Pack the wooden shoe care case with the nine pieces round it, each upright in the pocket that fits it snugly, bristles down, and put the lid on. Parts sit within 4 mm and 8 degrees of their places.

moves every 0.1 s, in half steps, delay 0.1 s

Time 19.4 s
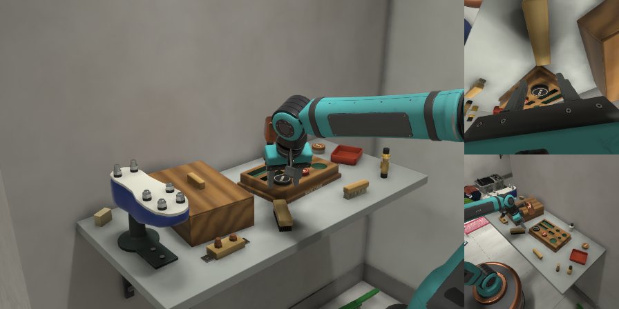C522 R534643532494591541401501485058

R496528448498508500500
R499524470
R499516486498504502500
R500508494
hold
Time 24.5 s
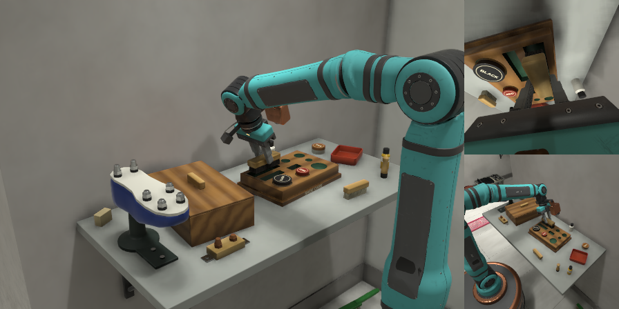C522 R525644577530591528431500573033

hold
R502498498
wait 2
R502502498
R500506498
R500512498
R500518498
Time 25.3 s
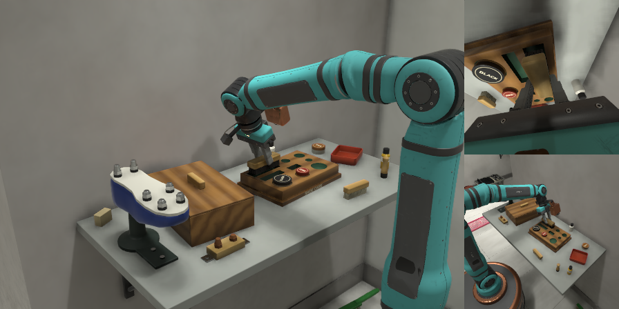C522 R525645577529591528431500573033

R502528498
R502536498
R502530498
hold
hold
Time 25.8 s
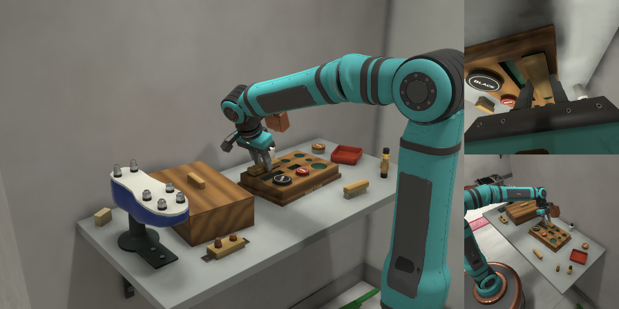C522 R525650577530591528431500573033

hold
R502504498500500500515
R502498498
hold
hold
hold
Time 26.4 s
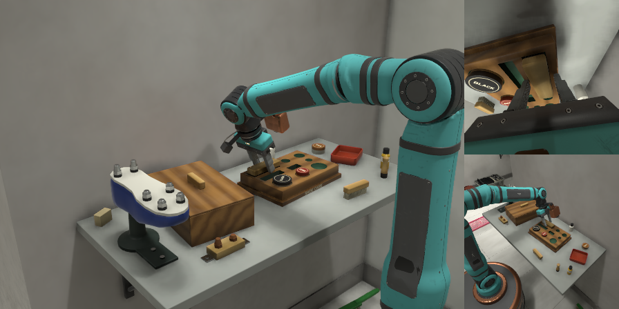C522 R525650577530591528431500573048

hold
R500496500
hold
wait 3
R502488498
R502474498
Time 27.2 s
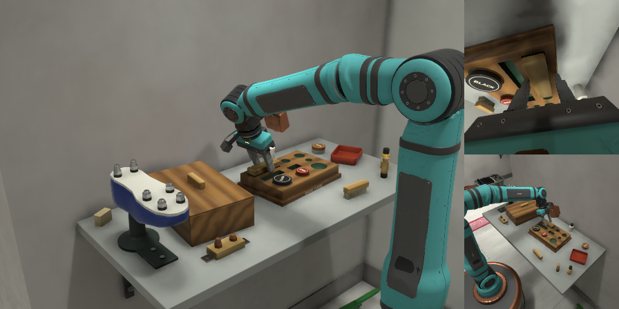C522 R525650577530591528431500573048

R502452498
R500434498
R492412492502498498500
R477396487506494496500
R457392474508492492500
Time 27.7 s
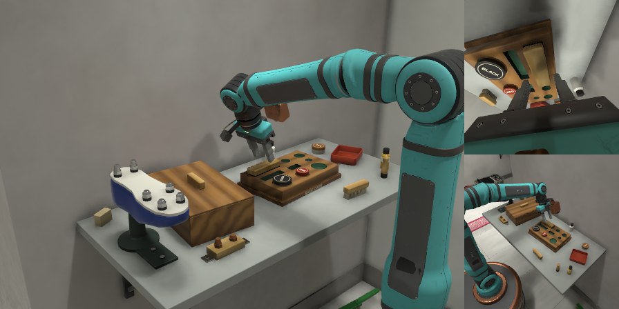C522 R525640577530591528431500572048

R436396463510492492500
R416410454510492490500
R404422448510490490500
R395438445512490489500
R389448441512490491500
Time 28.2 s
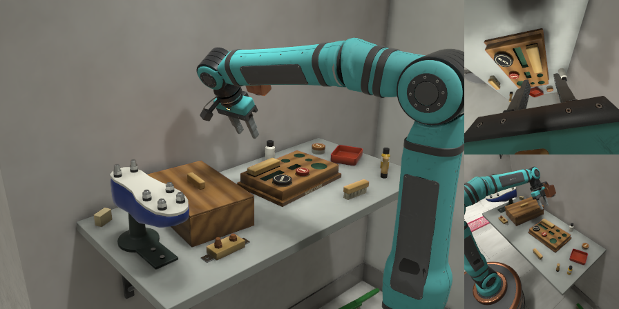C522 R511619570534587536427500568048

R385460437512490491500
R385466437512488491500
R385476437512488489500
R383480437512488489500
R383486437514488489500
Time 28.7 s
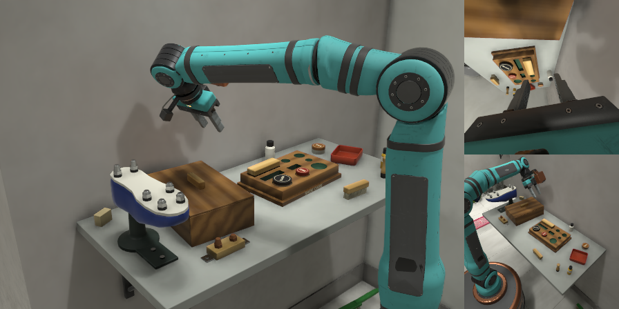C522 R487611557537581546422500562048

R383490435514488491500
R383496435514488491500
R383500435514490493500
R383506437514490491500
R383510437514490493500
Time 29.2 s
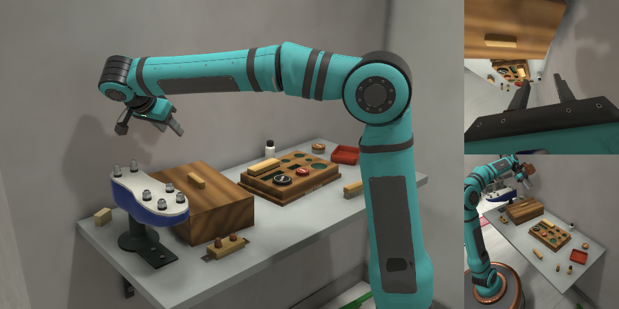C522 R461609544538573557417500555048

R385518437512488491500
R385524437512488493500
R387534439512490493500
R391544441514490493500
R399560445512490493500
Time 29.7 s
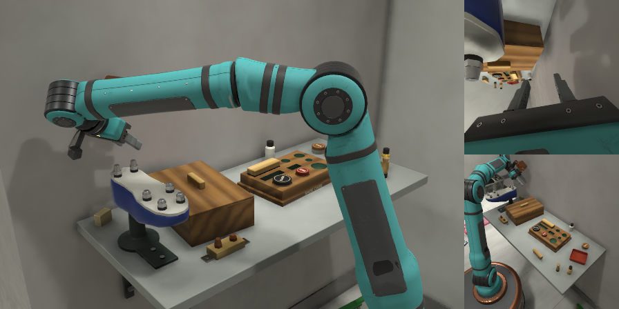C522 R436613531537565567412500548048

R412574450512490495500
R438594465508492498500
R465606480506496498500
R488608491
R498598496502498500500
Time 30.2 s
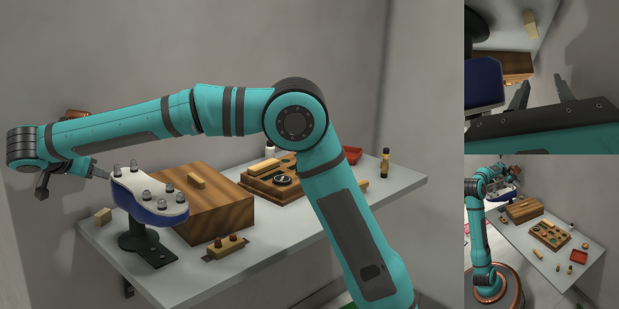C522 R418630522535558573410500543048

R502580498
R502558500
R502536500
R502520500
R504508500
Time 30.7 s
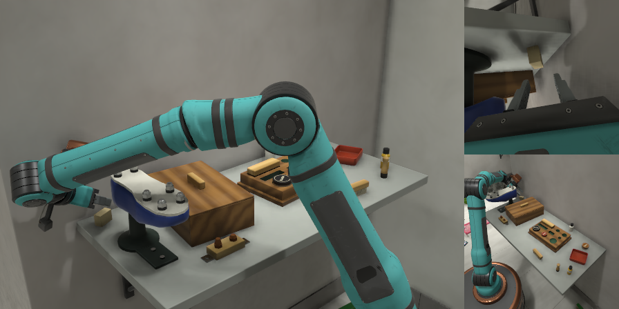C522 R418647522535557574409500542048

hold
hold
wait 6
R506506502
R508518504
R508528504
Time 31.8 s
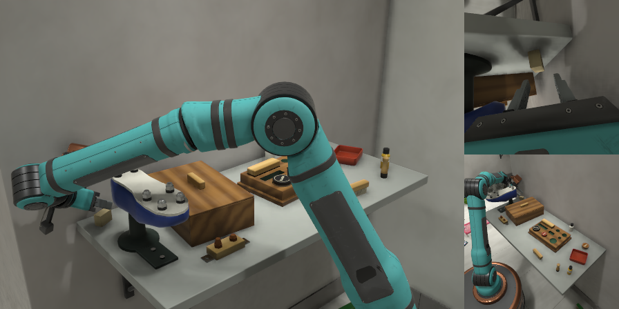C522 R418649522535557574409500542048

R506530502
R504526500
R502518500
R502510500
hold
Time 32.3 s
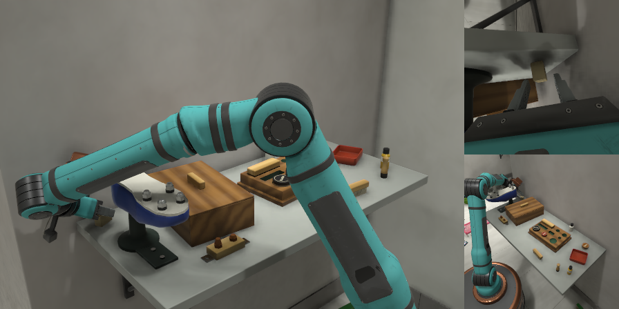C522 R419655522535557574409500542048

hold
R502496498500500500465
hold
hold
hold
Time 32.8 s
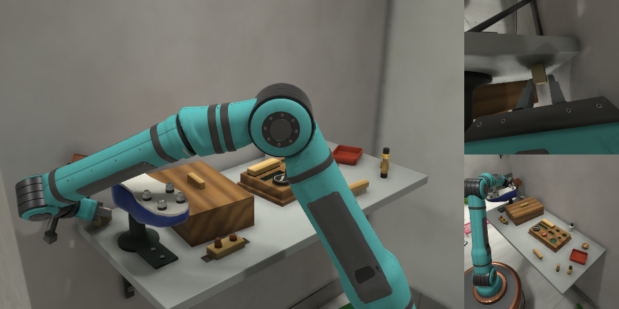C522 R419656522535557574409500542021

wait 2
R502486500500500500490
R504474500
R504450500
R504428500
R502402498
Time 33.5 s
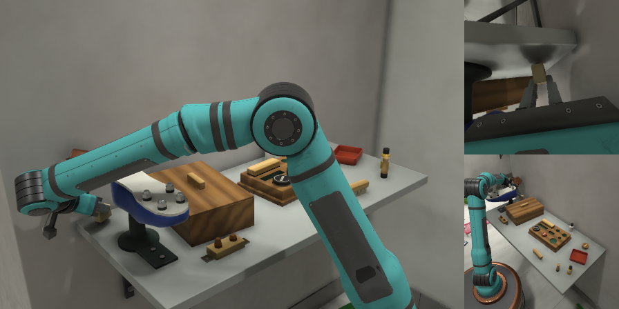C522 R419651522535557574409500542020

R502382500
R508366502
R516362507500502500500
R543374518500504500500
R571390531500506500500
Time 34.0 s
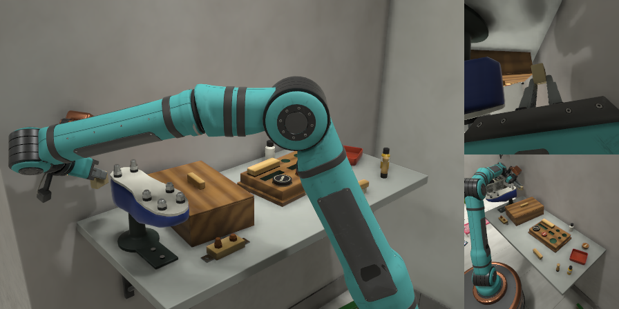C522 R420626523535558574410501543020

R600410543502508500500
R616428551502508500500
R625446556502510500500
R627458556500510500500
R629466558500510500500
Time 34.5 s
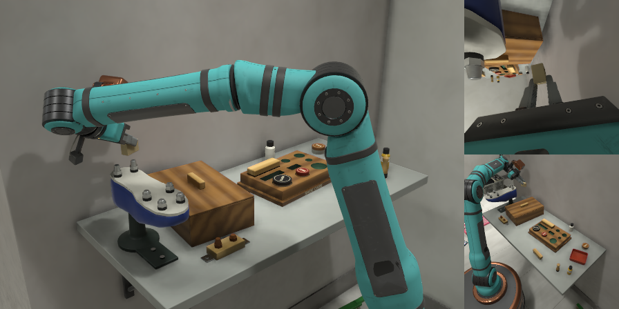C522 R441610533539557572412500548020

R631472558500510500500
R633480558500510500500
R633484558500510500500
R633490558500512500500
R633494558500512500500
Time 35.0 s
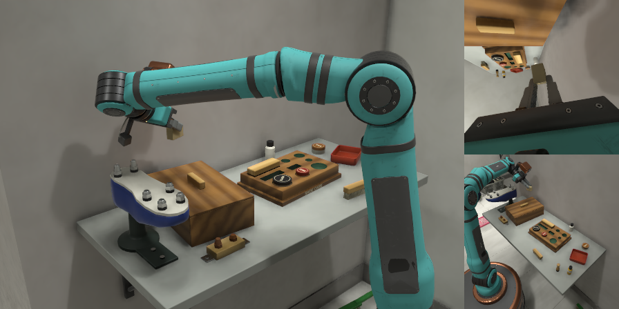C522 R469605545544558569416500554020

R633500558500512500500
R633504558500510500500
R631508558502510500500
R631512558502510500500
R631518558502510500500
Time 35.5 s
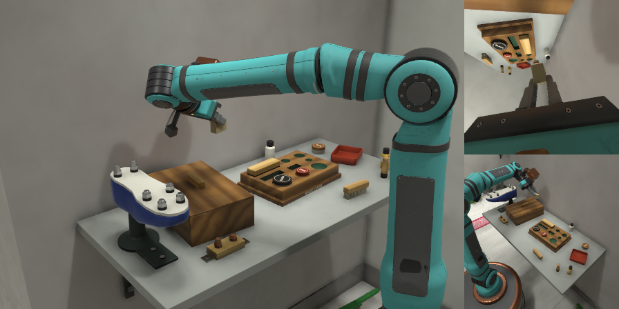C522 R496606558550558565421500561020

R631524558500510500500
R629530558500510500500
R627538556500510500500
R623548554500510500500
R619556553500510500500
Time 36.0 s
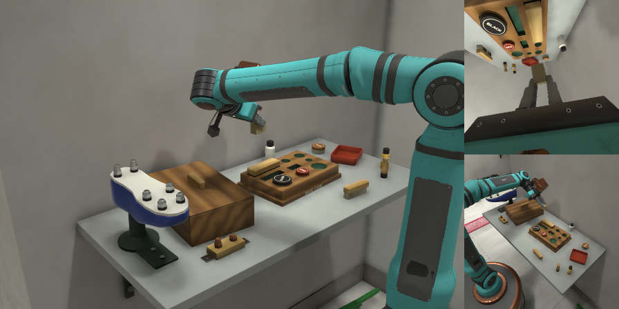C522 R524613571554558561425500567020

R610570549500510500500
R598580546502508500500
R580590536502506500500
R559590525502506500500
R537584514
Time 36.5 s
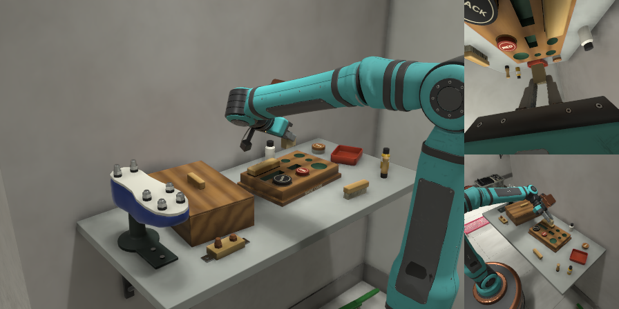C522 R545629580558558558430500571020

R518570507500504500500
R508552502
R502534500
R502518500
R502508500
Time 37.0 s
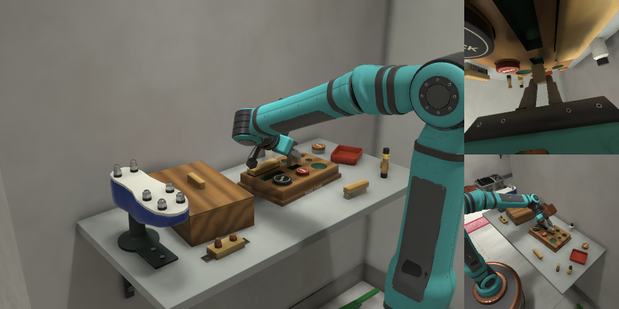C522 R548642582559557556431500573020

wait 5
R500498498
hold
hold
R502502498
R502508498
R502510498
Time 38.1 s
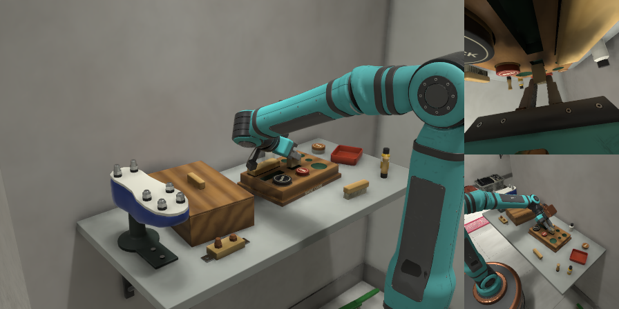C522 R548643582559557556431500573020

R502508500
R504504502
R506504504
R504510502
R500518498
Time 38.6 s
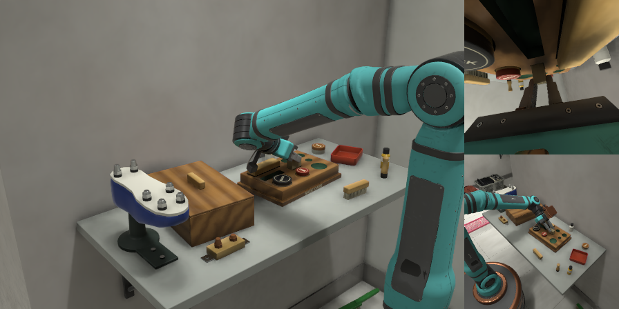C522 R549645582559558556431500573020

R498524496
R500524496
R500518498
hold
hold
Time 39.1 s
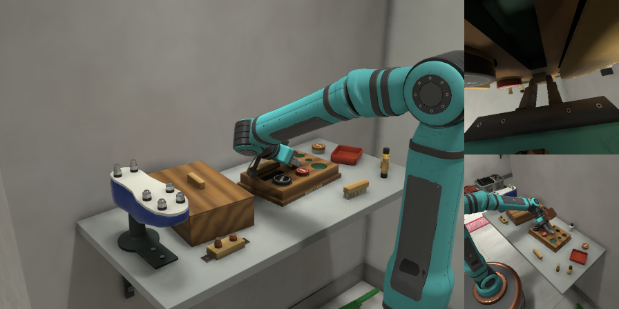C522 R549649582560557557431500573020

R500502498498500500512
R500498498
R500496498
hold
hold
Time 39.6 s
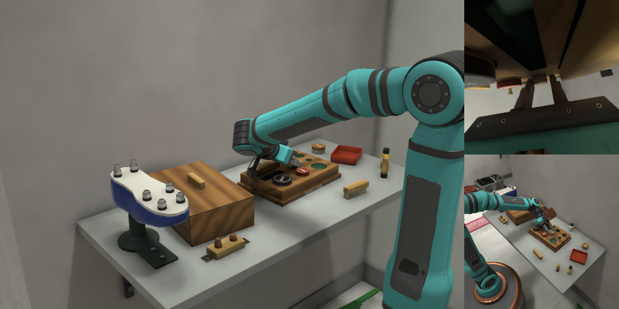C522 R548649582560557556431501573032

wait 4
R502488498
R504476500
R512460501500496502500
R526450505496492504500
R555448512492486508500
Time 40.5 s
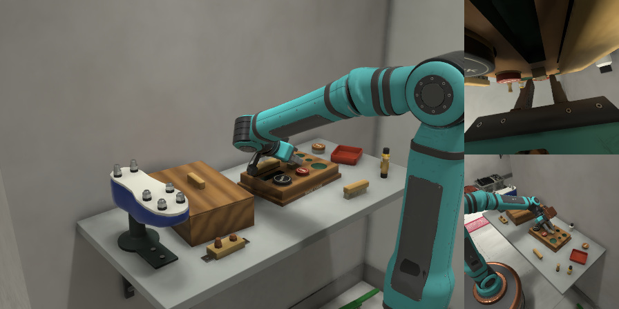C522 R549646582559558556431501572032

R581452520488482511500
R603462527487476513500
R614470531485474515518
R618478531483470515500
R618484531483470513500
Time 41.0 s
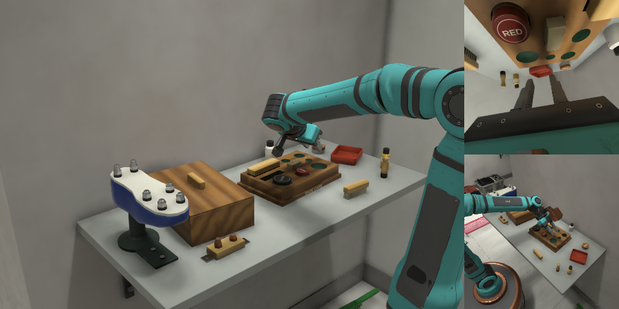C522 R565637587547567558422501562033

R616490531483470513500
R616494531482470511500
R616496531480470511500
R616498531480470509500
R616502531480470509500
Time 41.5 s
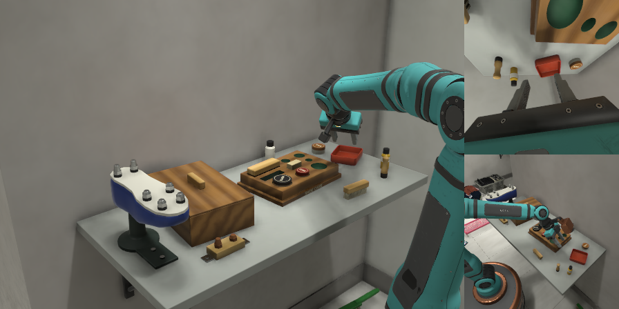C522 R589635593527578556410500543050

R616506531480472507500
R609508529482474505500
R599512525484478503500
R579514520486482503500
R561518513490488502500
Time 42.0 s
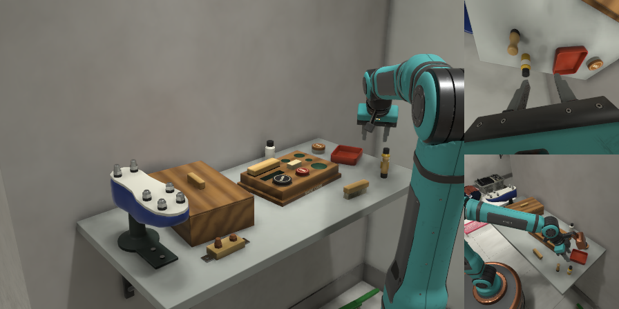C522 R613637600512587548403500525050

R538516508494492500500
R522514503496496500500
hold
hold
R500498498
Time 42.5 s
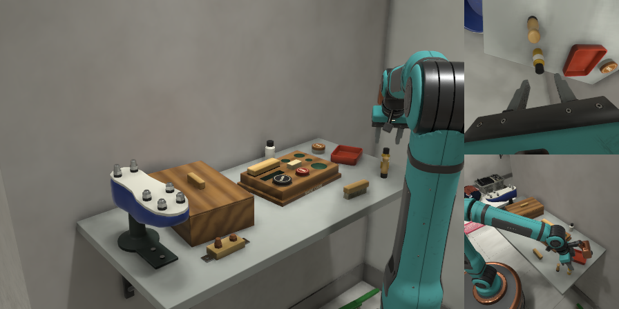C522 R622640602508590544402500518050

R500498498
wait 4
R498498496
hold
hold
hold
R500500498
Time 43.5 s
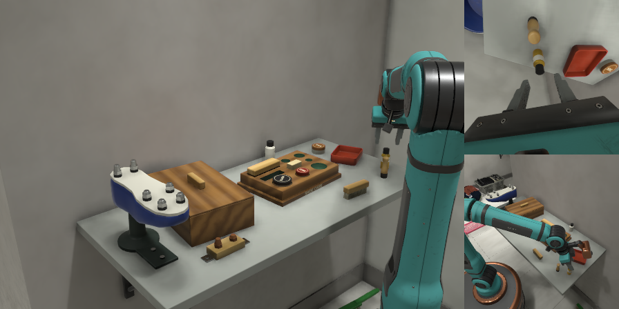C522 R621641602508590544402500518050

R500510498
R500524498
R500538498
R500548498
R500552498
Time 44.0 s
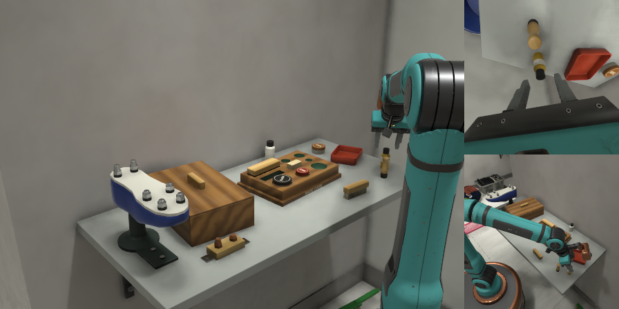C522 R621645602508590544402500518050

R500550496
R500538498
R500524498
R500512498
hold
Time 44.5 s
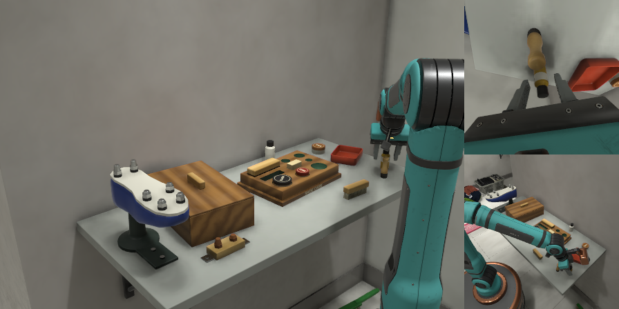C522 R622654602508590544402500518050

hold
R500496498500498500470
hold
hold
hold
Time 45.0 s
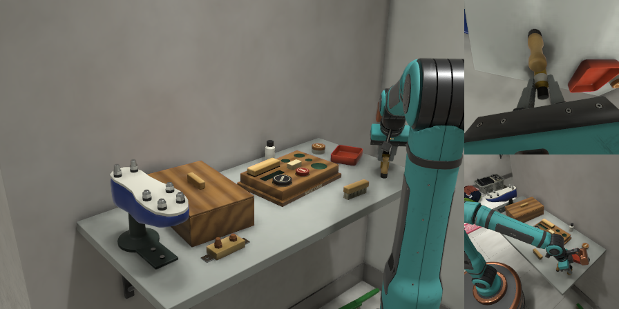C522 R622655602508590544402500518025

R500498498500502500492
hold
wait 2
R500486498
R496474498502498500500
R484454497502492500500
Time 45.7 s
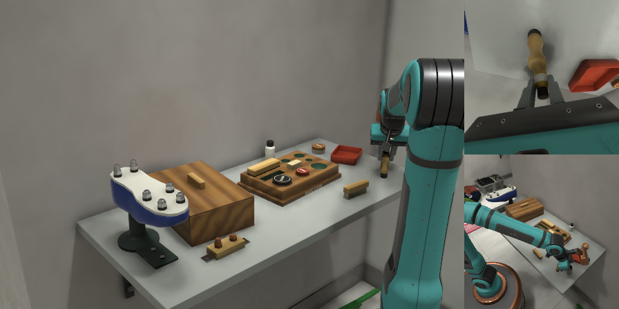C522 R622654602508590543402500518024

R464442494502486500500
R430438491500476500500
R399442487500470500500
R373452486500462500500
R361462484500458500500
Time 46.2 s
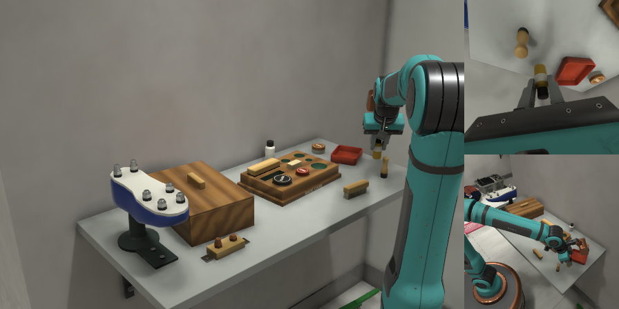C522 R612644601503590544400500507024

R353474483500454502500
R351480483500454502500
R349484483500454502500
R347488483500454502500
R349494483500454502500
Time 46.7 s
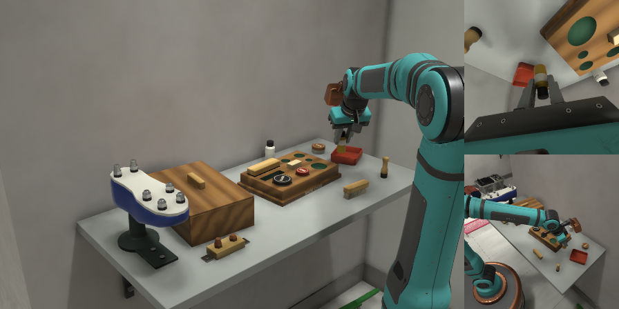C522 R582638598490590543403501476024

R351498483500456502500
R363500484500460502500
R375502486498466502500
R399506489498474502500
R419512490500480502500
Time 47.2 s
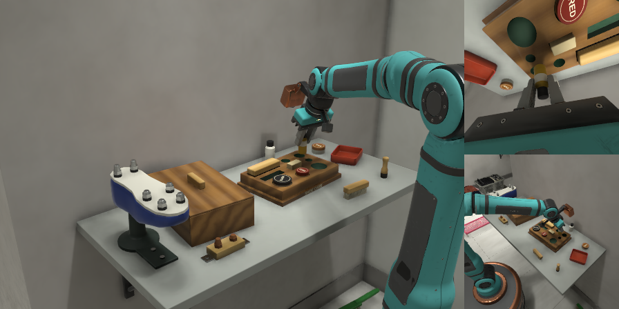C522 R552638595478590538415501448024

R452516494500488502500
R476518495
R494514498
hold
R500502498
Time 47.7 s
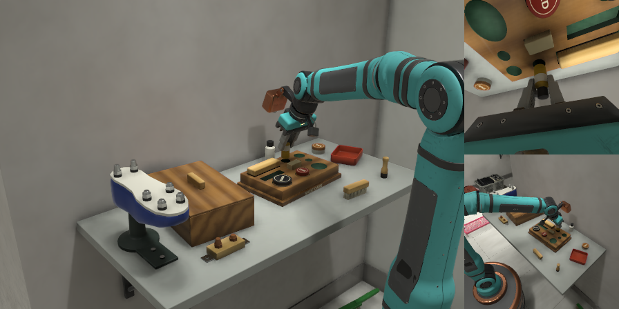C522 R541641594474590536420500440024

hold
hold
R502504498
R502508498
R502514498
R500518498
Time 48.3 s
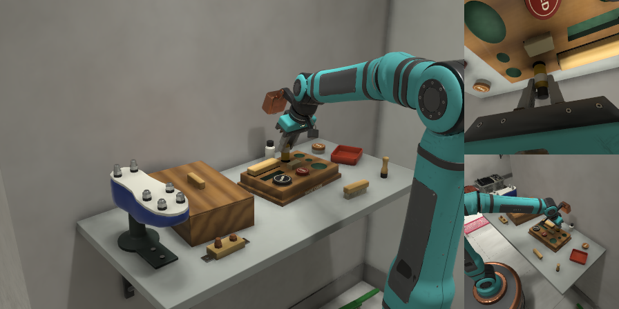C522 R541642594474590536420500440024

R500522498
R500526498
R500530498
R500532498
R500524498
